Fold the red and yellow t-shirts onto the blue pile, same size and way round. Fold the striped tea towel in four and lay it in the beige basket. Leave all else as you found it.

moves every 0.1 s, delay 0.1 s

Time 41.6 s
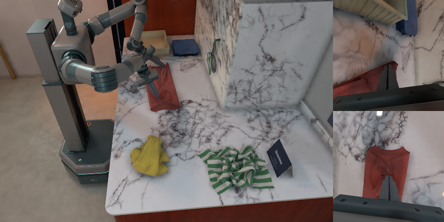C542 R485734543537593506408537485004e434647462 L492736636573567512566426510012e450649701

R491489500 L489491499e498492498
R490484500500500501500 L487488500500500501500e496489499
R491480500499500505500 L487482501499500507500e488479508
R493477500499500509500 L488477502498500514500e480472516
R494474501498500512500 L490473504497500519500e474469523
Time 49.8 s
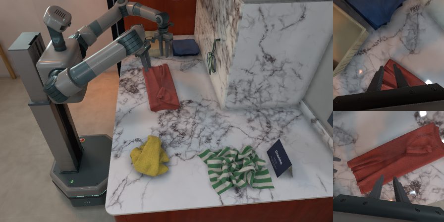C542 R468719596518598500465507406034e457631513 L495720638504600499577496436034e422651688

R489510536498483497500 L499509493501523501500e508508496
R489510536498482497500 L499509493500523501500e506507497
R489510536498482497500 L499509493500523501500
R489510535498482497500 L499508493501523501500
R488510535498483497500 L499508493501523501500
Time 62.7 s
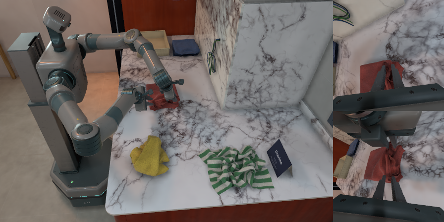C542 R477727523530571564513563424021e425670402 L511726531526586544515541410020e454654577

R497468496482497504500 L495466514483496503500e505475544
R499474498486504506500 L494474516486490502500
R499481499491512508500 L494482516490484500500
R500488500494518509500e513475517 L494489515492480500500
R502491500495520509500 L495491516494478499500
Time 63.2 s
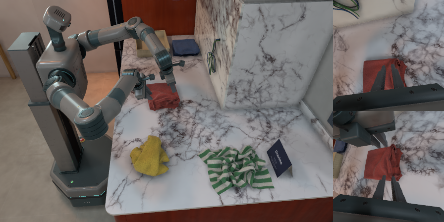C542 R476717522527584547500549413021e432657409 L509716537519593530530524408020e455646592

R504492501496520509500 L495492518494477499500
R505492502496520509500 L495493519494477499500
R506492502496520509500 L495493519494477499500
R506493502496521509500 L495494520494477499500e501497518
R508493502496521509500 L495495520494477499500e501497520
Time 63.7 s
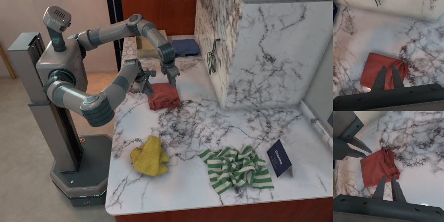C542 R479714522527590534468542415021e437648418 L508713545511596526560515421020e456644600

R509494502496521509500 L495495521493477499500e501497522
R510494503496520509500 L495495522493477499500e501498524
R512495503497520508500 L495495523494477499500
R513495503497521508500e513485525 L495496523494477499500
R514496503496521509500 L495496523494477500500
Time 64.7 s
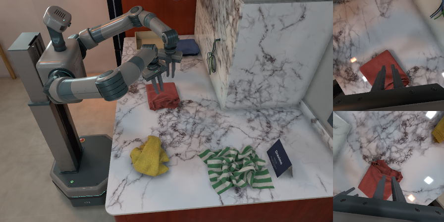C542 R492710524514599509416517449021e449637440 L505710564501599511597502477020e454642626

R521498505496521509500 L495498528494478499500e492498534
R522498506497521509500 L496498529494478499500e491499534
R522499506497520508500 L496499529494478500500e491502534
R520499505497517507500 L497499525494481500500
R515499504497513505500 L497499520496485500500
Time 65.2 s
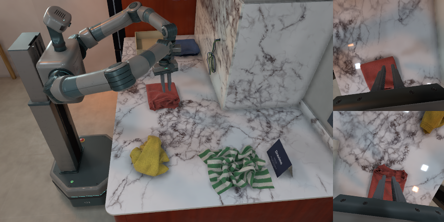C542 R501710526503600502403503476021e455636453 L503710576500600502600500509020e449641641

R509498502 L498499512497491500500
hold
R500499500500501500500 L498498501500499500500
hold
hold
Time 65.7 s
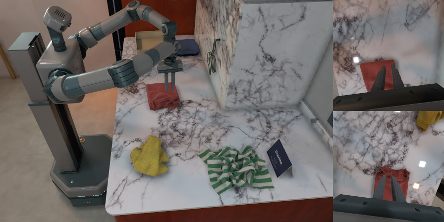C542 R504710527500600500401500483021e456636456 L503710579500600500599500517020e448641645

hold
hold
R499499500
R499499499
hold
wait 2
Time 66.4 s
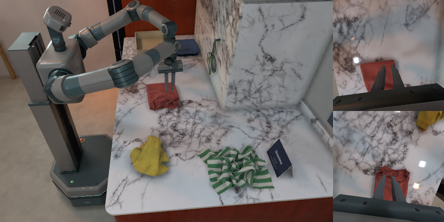C542 R504710527500600500401500483021e456636456 L503710579500600500599500517020e448641645

R507506503499500504530 L502507497499500503530
R515515507499500508500e517515527 L506515493498500508500
R524526511498500513500 L511526489498500513500
R530532513497500517500 L514533486497500517500
R526535512497500518500 L511535487497500518500
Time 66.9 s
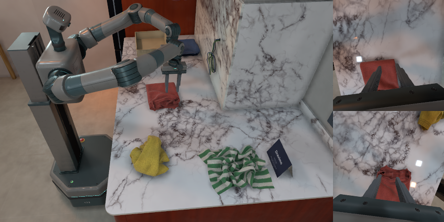C542 R510716529489599498402489483051e463644468 L506715577489599498598511517050e454649637

R519534509497500518500 L507534490497500518500
R508531505498500512500 L502530495498500513500
R501528503498500506500 L499528497e508525482
R498525500 L497525500e504517494
R497522500 L496523500e503514498
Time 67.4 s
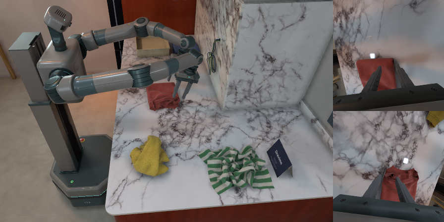C542 R516730532469595495406469484051e470658483 L509730573469595495594531516050e459662627

R496518500 L497519500e502512499
R496514500 L497514500
R497508500 L497508500
hold
hold
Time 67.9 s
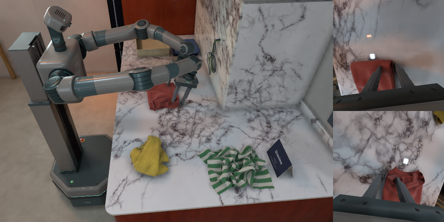C542 R515737532470595494406469484051e470660482 L508737573469595495594531516050e460665628

hold
hold
R493499499500500500489 L494499499500500500494
R486499498500501500500 L487499498
R476499497 L478499497500501500500
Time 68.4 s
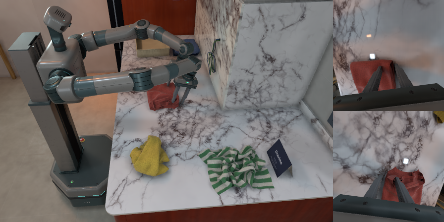C542 R513737532469595494406469484040e470660480 L506737573469595495594531516044e459664629

R469499496501502500500 L471498497500502500500
R465499496501502500500e494490475 L467499496e495494517
R463499495 L466499496500502500500
R463499495500502500500 L466500496500502500500
R462499495500502501500 L466499496500502500500
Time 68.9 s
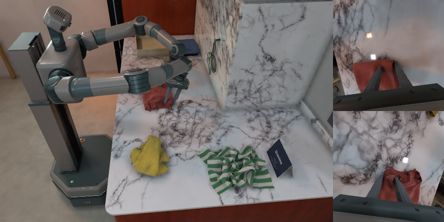C542 R500737530470595496406470486040e467655468 L493737571470595496594530514044e457661637

R463499496500503501500 L466499495499502501500
R463499496 L465499495499502501500e496496511
R463500495500502501500 L465499496500502501500
R463500495500502501500 L465499496500502500500
R463499495500502500500 L466499496500502500500
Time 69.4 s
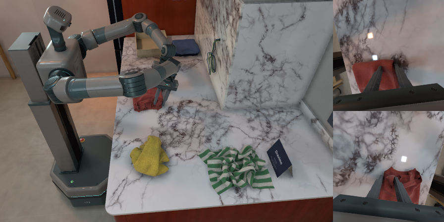C542 R484737527470595496405469489040e463652458 L479737569470595497595530511044e455659643

R464499496500502500500e492493484 L467499496500502501500
R469499496500502501500e494494489 L472499496500502501500
R476499497500502501500 L478499497
R485499498 L486499499
hold
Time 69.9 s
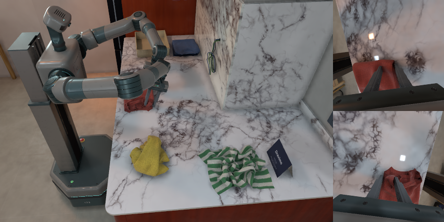C542 R472737526470595497405469492040e460649453 L468737567470595498595531509044e454657645

hold
hold
hold
R494499500 L495500500500501500500
R488499500 L491500499
R479499500500501500500 L485499499499501500500
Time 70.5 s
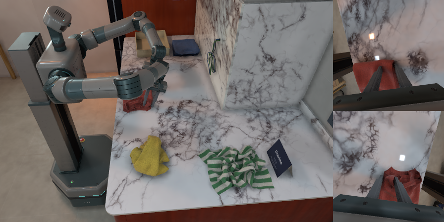C542 R470737526469595497405469492040e460649452 L467737567469595498595531508044e453657646

R473499499 L481499499499501500500e498498504
R470499499 L479499499499501500500e497496505
R469499499499501500500 L477499499500502500500
R469499499499502500500 L477499500
R469499500 L478499500500501500500
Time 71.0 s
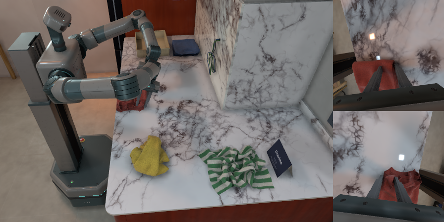C542 R459737525469595497405469494040e458647449 L458737567469595498595531506044e452656647

R474499500 L481499500499501500500
R479499500e498496498 L485499500
R487499500 L491499500
hold
hold
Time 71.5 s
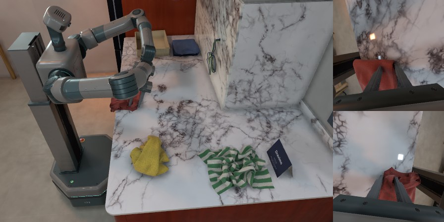C542 R451737525469595497405469495040e457645448 L453737567469595497595531505044e452655649

hold
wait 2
R502493500500501500517 L501493500500500500512
R504486501 L504486500
R506477501 L506477500
R505471501500500499500 L505472501500500499500
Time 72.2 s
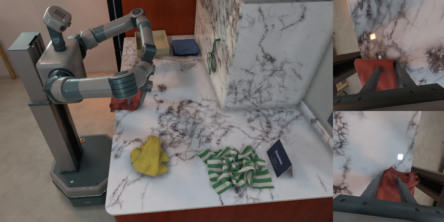C542 R452734525469595498405469496057e456643447 L454733567469595497595531505056e451654649

R502469500500499493500 L501470501501500493500e492476501
R497469500501499487500 L496470501501499487500e487467503
R490471499501498482500 L488471500502499482500e483460503
R485473498502498479500 L481473500502499479500e480457503
R479475497502498478500 L474475501502499478500
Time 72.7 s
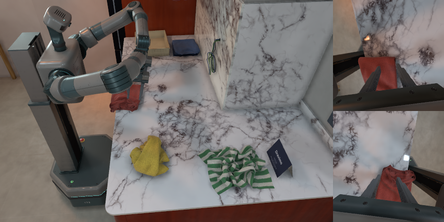C542 R451721525487599499401487494057e449632444 L452721567487599499599513506056e445639650

R476477497502498478500e472464494 L469477501501498478500
R475482497502498482500e475468497 L469482500501498482500
R478487497501499486500e480475500 L473487501501499486500
R486492498 L483492501
R493496499500500497500 L492496500500500497500
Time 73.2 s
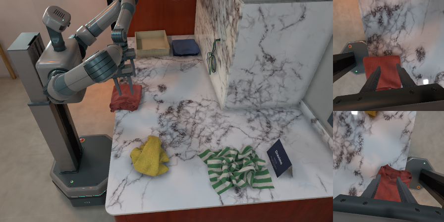C542 R442714523513599501401513492057e438619443 L440714567514599501599486508056e437624647

R498499500
R499500500500500500500
hold
hold
hold
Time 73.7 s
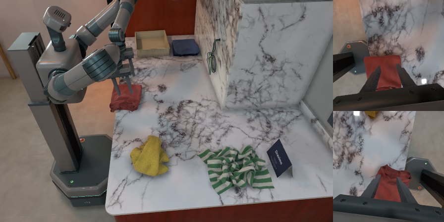C542 R441714523514599501401514492057e438619443 L440713567514599501599486508056e437623647

R499499501
B494499500
B484499500
B473498499
B463497499
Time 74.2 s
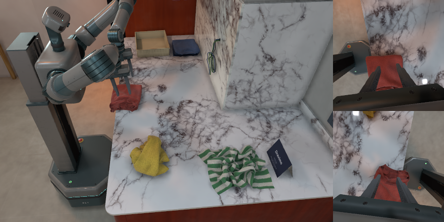C542 R436714522513599501401513492057e432618442 L435714566513599501599487508056e431623646

B454496499
B446496499
B440496499
B436495499
B434495499
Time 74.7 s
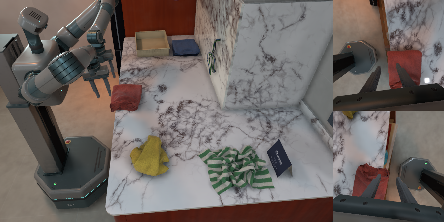C542 R406714517514599501401514492057e402618437 L405714561514599501599486508056e402623641

B434495499
B435495499
B439495499
B444496499
B451496499
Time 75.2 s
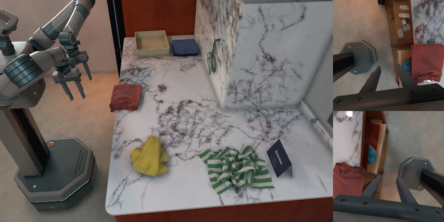C542 R371714511514599501401514493057e368619431 L371713555514599501599486507056e368623636

B459497499
B469498499
B480499499
B491499500
hold
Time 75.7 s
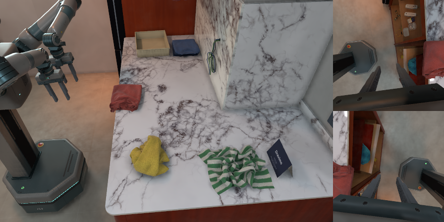C542 R357714509514599501401514493057e353619429 L356713553514599501599486507056e354623633

hold
hold
hold
hold
hold
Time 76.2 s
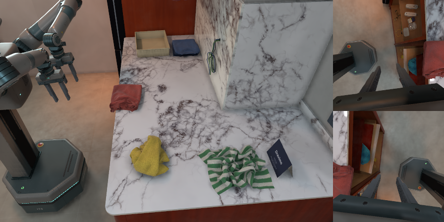C542 R357714509514599501401514493057e353619429 L356713553514599501599486507056e354623633

hold
L507500505498500497536
L516501511496501493500
L527502519494502488500
L536503524492503484500
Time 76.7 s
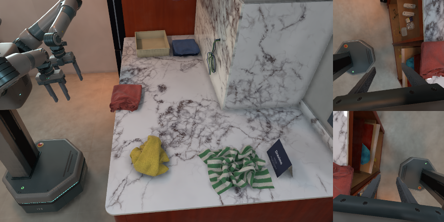C542 R357714509514599501401514493057e353619429 L361714555520598497598480507092e353625639

L542504524490503482500
L544505522490503481500
L544506517491503480500e490528539
L543506512493503479500
L544507508494504479500
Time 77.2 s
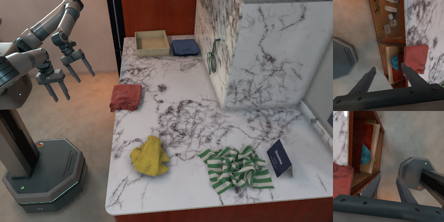C542 R357714509514599501401514493057e353619429 L380717564546587483589455507092e348636657

L544508506495504478500
L543509506495504478500
L540510505496504477500
L535510504496504477500
L529510503497504477500
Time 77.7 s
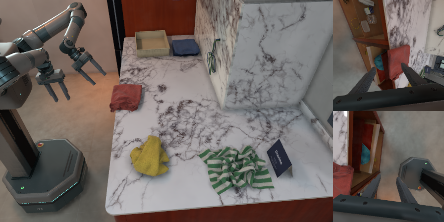C542 R357714509514599501401514493057e353619429 L398721567569567474571429505092e349653666

L523508502499503477500e506545508
L519507501500503476500e507543503
L515508500500502476500e507546503
L511510500500502477500
L506515500500501477500
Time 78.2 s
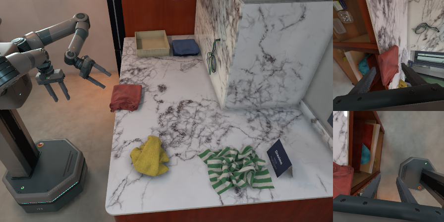C542 R357714509514599501401514493057e353619429 L407725568587541471543410503092e351673668

L500520500501501477500
L494525499501501480500
L491526498501501484500
L492518498e500531495
L495509499
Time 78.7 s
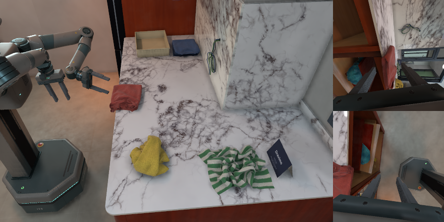C542 R357714509514599501401514493057e353619429 L406735568594518470519402501092e352695667

hold
hold
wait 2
R498500501
R495501503502500502500
R491504507504500504500
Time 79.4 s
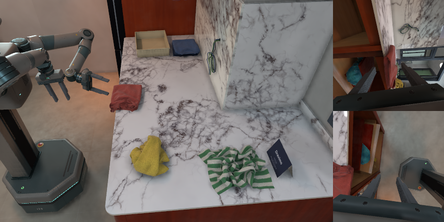C542 R357714509514599501401514493057e353619429 L405736568594517470518402501092e352696667

R487506512506501507500e506509497
R482508516508501509500e508511499
R478509522510502512500e510514498
R473509527513503514500e511518496
R470508531515504517500e513522495
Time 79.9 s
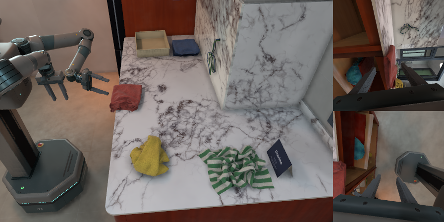C542 R350717516501599511400502495057e356623428 L405736568594517470518402501092e352696667

R467506535517505519500e514525494
R466502539519507521500e515528493
R466497543521509522500e515532492
R468491546522511524500e516536491
R472485548524513526500e515538491
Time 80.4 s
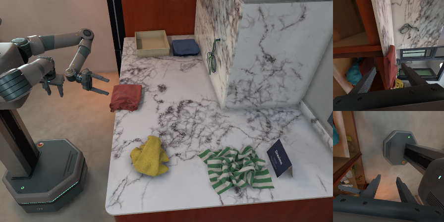C542 R337719532476590537404473502057e362634426 L405736568594517470518402501092e352696667

R478480549524515527500e515540490
R486475549525518528500e514543490
R496471547525521528500e512546489
R508468545524524529500e511548488
R520469540523527529500e509550488
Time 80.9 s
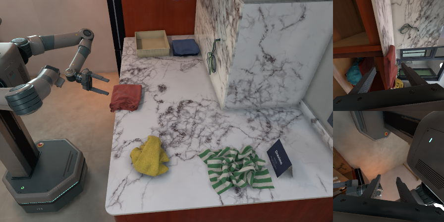C542 R330709553459557572424436508057e368650423 L405736568594517470518402501092e352696667

R533472535521529529500e508552488
R545478528520531528500e505551489
R554486520518532526500e503548491
R560494513516533522500e502544493
R564502505513533518500e501539495
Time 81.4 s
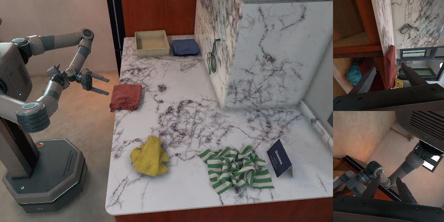C542 R346700566481519596461408510057e371669419 L405736568594517470518402501092e352696667

R566510498510533515500e501534496
R566515490509532513500e500530497
R564520484508532512500
R560523477507532512500
R556527472505531511500e499526497
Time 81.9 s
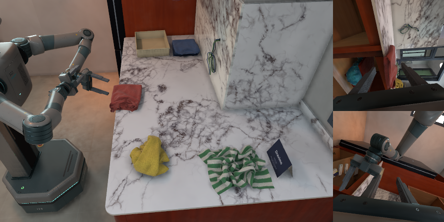C542 R374705564525505597487401508057e370682418 L405736568594516470518402501092e352696667

R551530467504530510500e499523499
R546531463503529509500e498523498
R541532461502528509500e498523499
R535532459501526508500e497521498
R529531459501524507500e497520500
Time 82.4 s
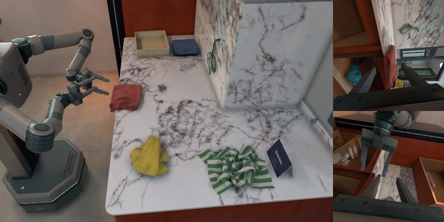C542 R395718550561507579505400505057e369692417 L405736568594517470518402501092e352696667

R524529460500522506500e497517499
R519527462499520505500e497517500
R515524465499518504500e498514501
R511521468499516503500e499511500
R508517473499514503500
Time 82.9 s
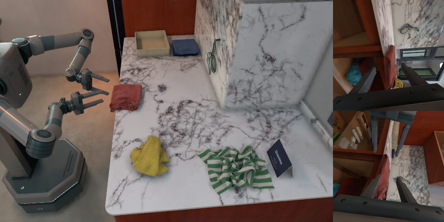C542 R405730534581513557514401502057e368698416 L405736568594517470518402501092e352696667

R505514478499511503500
R503511483499508502500
R502507488499506501500
hold
hold
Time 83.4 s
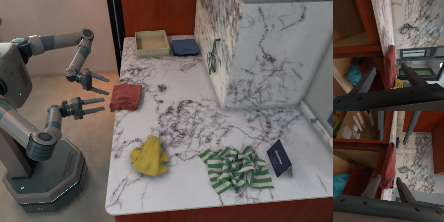C542 R407735526588516545517402501057e367702416 L405736568594517470518402501092e352696667

R499499499
hold
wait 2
R502501501500500500540 L501501502500500500508
R506503502500500500540 L503503504
R512504504500500500530e504496504 L507504507
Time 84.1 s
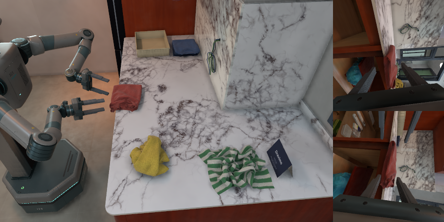C542 R407736525588516545517402502086e367702416 L406736568594517470518402501100e351696667

R517504505 L510504507
R519502506 L514502505
R520501506 L517501503
R520499506 L519499500e503494496
R520499505 L521499498e506492494
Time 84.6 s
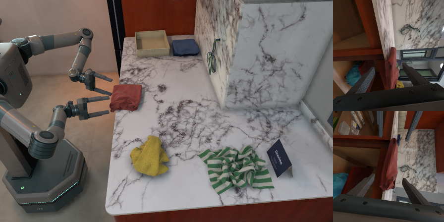C542 R415738528588516545517402502100e369700418 L412738570594517470518402501100e350695669

R517498505 L519498496
R513499503 L515499496
R507499502 L509499497
hold
hold
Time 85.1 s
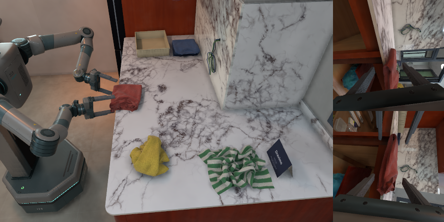C542 R422737529588516545517402501100e370699419 L419738569594517470518402501100e352693667

hold
R499499500500500500492 L499499500500500499492
hold
R499499500500500500492 L499499500500500500492
hold
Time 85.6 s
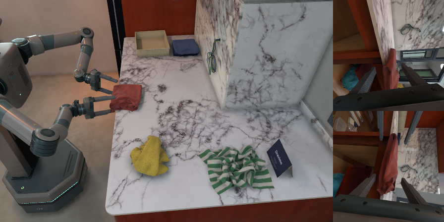C542 R422737529588516545518402502084e370699419 L419738569594516470517402501086e352693667

R499499500500500500492 L499499500500500500492
hold
R499499500500500500492 L499499500500500500492
hold
R499499500500500500492 L499499500500500500492
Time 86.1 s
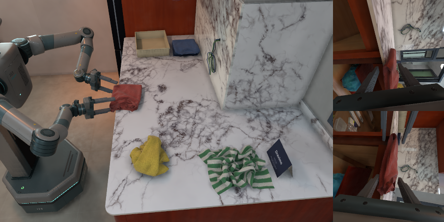C542 R422737529588517545518402502068e370699420 L419738569594516470518402501070e352693667

hold
R499499500500500500492 L499499500500500500492
hold
R499499500500500499492 L499499499500500500492
hold
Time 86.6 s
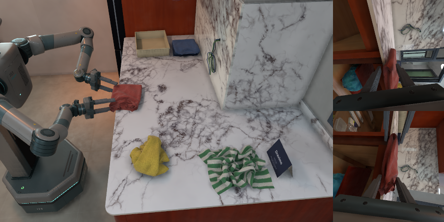C542 R422737529588516545518402502044e370699420 L419738569594517470518402501046e352693667

R499499500500500500492 L499499499500500499492
L499499500
R499499500500500500492 L499499500500500500492
hold
R499499500500500500492 L499499500500500500492
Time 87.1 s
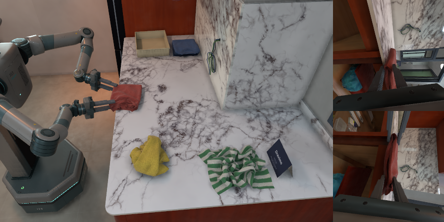C542 R422737529588516545517402502028e370699420 L419738569594516470518402501030e352693667

hold
R499499500500500500492 L499499500500500500492
hold
R499499500500500500495 L499499500500500500494
hold
